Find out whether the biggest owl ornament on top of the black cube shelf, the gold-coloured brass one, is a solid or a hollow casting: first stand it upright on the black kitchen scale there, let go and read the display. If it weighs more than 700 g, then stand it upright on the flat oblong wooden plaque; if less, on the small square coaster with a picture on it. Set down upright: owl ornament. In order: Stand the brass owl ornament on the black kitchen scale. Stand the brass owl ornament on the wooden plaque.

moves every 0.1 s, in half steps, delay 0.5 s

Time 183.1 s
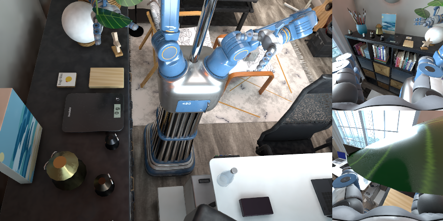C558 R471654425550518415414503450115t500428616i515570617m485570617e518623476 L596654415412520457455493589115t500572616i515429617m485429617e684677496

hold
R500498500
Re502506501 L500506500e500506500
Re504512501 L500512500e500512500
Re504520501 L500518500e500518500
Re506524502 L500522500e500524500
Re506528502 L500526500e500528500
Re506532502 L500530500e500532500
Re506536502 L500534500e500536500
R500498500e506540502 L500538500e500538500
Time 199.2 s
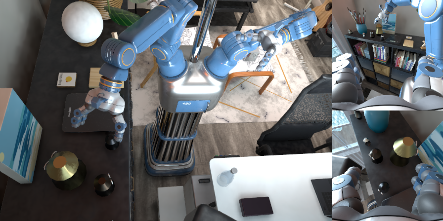C558 R466660332475570433407501536103t500437616i515563617m485563617e525630432 L596655415412520457455493589115t500572616i515429617m485429617e684677496

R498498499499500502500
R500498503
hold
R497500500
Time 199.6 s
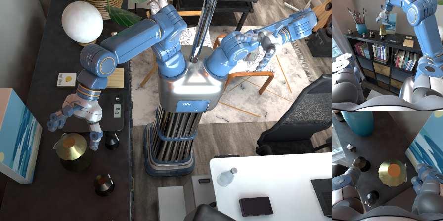C558 R453661326470572438410500544104t500437616i515563617m485563617e517637419 L596655415412520457455493589115t500572616i515429617m485429617e684677496

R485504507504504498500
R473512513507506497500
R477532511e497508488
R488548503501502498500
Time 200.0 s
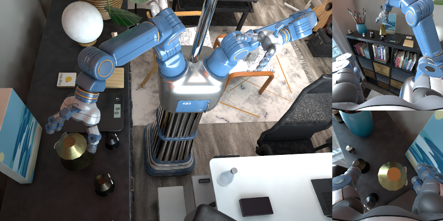C558 R452661325470572438410500544104t500437616i515563617m485563617e516638417 L596655415412520457455493589115t500572616i515429617m485429617e684677496

R496550499
R500544497
R501534498
R500524500
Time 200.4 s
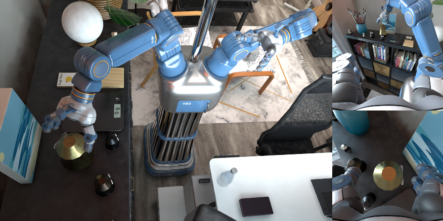C558 R448663326469574441411500546104t500437616i515563617m485563617e514639416 L596655415412520457455493589115t500572616i515429617m485429617e684677496

R499514502
hold
hold
R500498500t500502500i500497500m500497500
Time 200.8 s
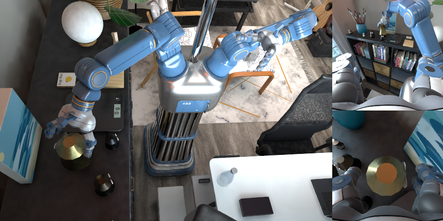C558 R447674326469575441412500547104t500437616i515563617m485563617e516640415 L596655415412520457455493589115t500572616i515429617m485429617e684677496

Rt500505500i500494500m500494500
hold
Rt500504500i500494500m500494500
Rt500504500i500494500m500494500
Rt500504500i500494500m500494500
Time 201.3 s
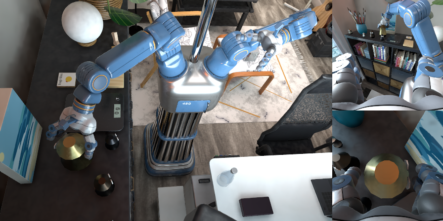C558 R447676326469574441412500547103t500437616i515563617m485563617e516640415 L596655415412520457455493589115t500572616i515429617m485429617e684677496

Rt500504500i500494500m500494500
Rt500504500i500494500m500494500
Rt500499500i500494500m500494500
Ri500498500m500499500
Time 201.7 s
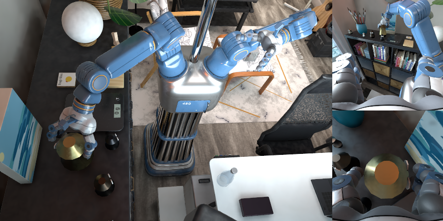C558 R447676326469574441412500547091t500442616i515555617m485555617e516640415 L596655415412520457455493589115t500572616i515429617m485429617e684677496

Rt500513500i500491500m500490500
Rt500528497i500481498m500480498
Rt500537492i500473495m500472495
hold
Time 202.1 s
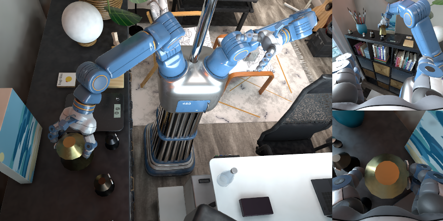C558 R447676326469574441412500547083t500444616i515550617m485551617e516640415 L596655415412520457455493589115t500572616i515429617m485429617e684677496

Rt500536491i500471494m500470494
Rt500535491
hold
hold
hold
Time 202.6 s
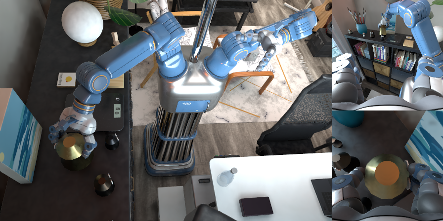C558 R447676326469575441412500547079t500447616i515548617m485549617e516640415 L596655415412520457455493589115t500572616i515429617m485429617e684677496

hold
R498496503
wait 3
R499480504
R498464503
R500454503
R504454505
R505468506
hold
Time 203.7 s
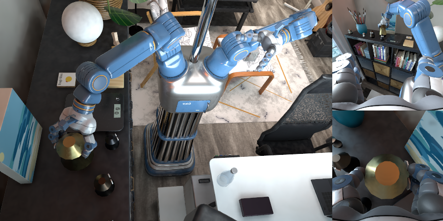C558 R447676326469575441412500547079t500447616i515548617m484549617e516640415 L596655415412520457455493589115t500572616i515429617m485429617e684677496

R503494502
hold
Ri503471493m503471493
hold
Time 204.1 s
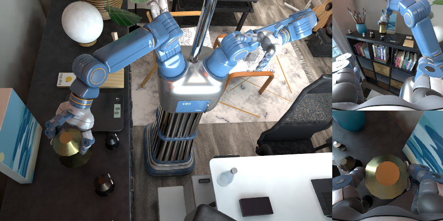C558 R447668326469575441412500547079t500447616i514548617m483549617e515640415 L596655415412520457455493589115t500572616i515429617m485429617e684677496

hold
R505494506
R504494505
hold
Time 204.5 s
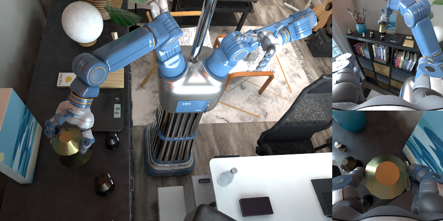C558 R447668326469575441412500547079t500447616i514548617m483549617e515640415 L596655415412520457455493589115t500572616i515429617m485429617e684677496

hold
hold
R504492515500506500500
R506492529500512500500
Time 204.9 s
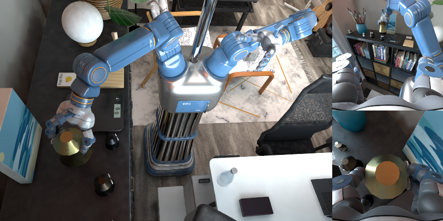C558 R447668326469575441412500547079t500447616i515548617m484549617e515640415 L596655415412520457455493589115t500572616i515429617m485429617e684677496

R507492545500520500500
R509492556500528500500
R510492561500532500500
R509490563500534500500
R508492565502534501500
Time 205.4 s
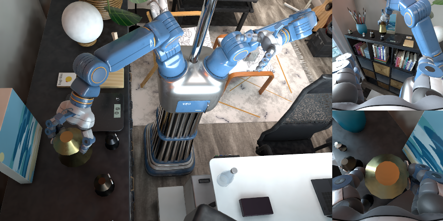C558 R447668327467575442413500550079t500447616i515548617m484549617e517639417 L596655415412520457455493589115t500572616i515429617m485429617e684677496

R506492563502534501500e560510499
R508492565500534500500
R509492563500534500500
R509492563500534500500
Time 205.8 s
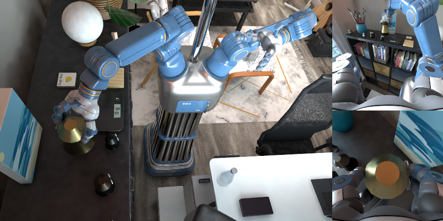C558 R449668339456575450425500567079t500447616i515548617m484549617e529636421 L596655415412520457455493589115t500572616i515429617m485429617e684677496

R508492565502534501500
R506492563502532501500
R507494559500530500500
R508500547500526500500
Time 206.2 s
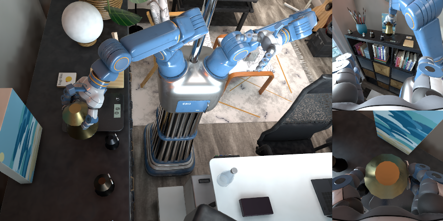C558 R450667350446575461442500582079t500447616i515548617m484549617e538638421 L596655415412520457455493589115t500572616i515429617m485429617e684677496

R507508535502520501500
R503512520
R501512508
R502510501500500500500
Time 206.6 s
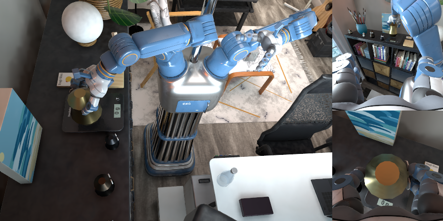C558 R451667364438575476464500593079t500447616i515548617m484549617e547641420 L596655415412520457455493589115t500572616i515429617m485429617e684677496

R503506502
R503500502
hold
hold
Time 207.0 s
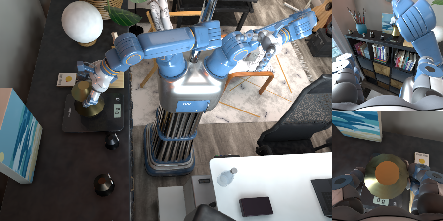C558 R452669371435575486478500598079t500447616i515548617m484549617e552645418 L596655415412520457455493589115t500572616i515429617m485429617e684677496

hold
hold
hold
R500498503t500519498i501485498m501484498
